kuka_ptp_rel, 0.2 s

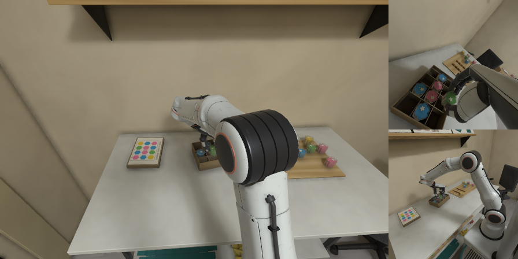R joints -17 23 93 -67 87 85, 648 25 120, 1 -5 -100, 22 -97 5, 37, tips 21 37 176, 34 95 178, 9 95 178, -15 61 79, -32 60 72. Torso joints 418. Base. Camera 29 153 699, 80 -4 -60, -5 -100 0

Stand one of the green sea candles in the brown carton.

PTP_REL {A1 0.11, A2 0.19, A3 0.34, A4 0.10, A5 -0.57, A6 0.50}
GRIP(21.9)
